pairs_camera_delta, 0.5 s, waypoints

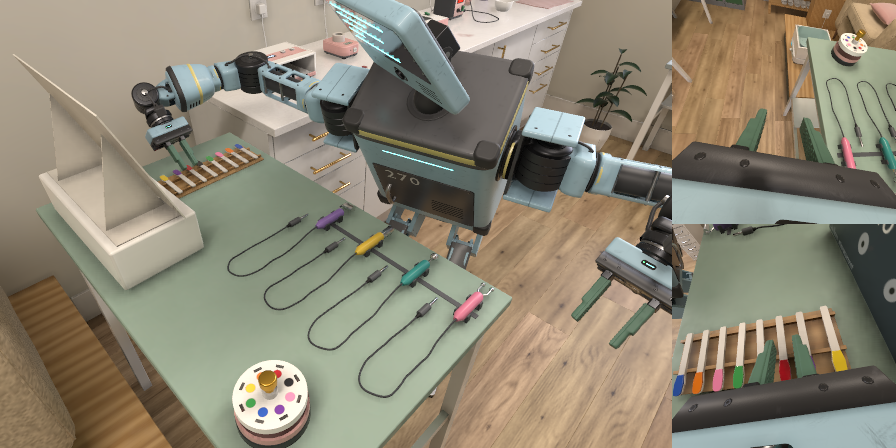R -411 -169 1213, 54 84 6, -68 47 -57, 24. L 379 148 631, -63 78 8, -56 -52 64, 47. Base. Camera 685, 0 -77 -63

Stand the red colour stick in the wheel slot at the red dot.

R: position x=+9 y=+9 z=+7 rotation rx=+0.1 ry=+1.6 rz=+1.3 | base forward=+0 left=+0 turn_left=+0.0
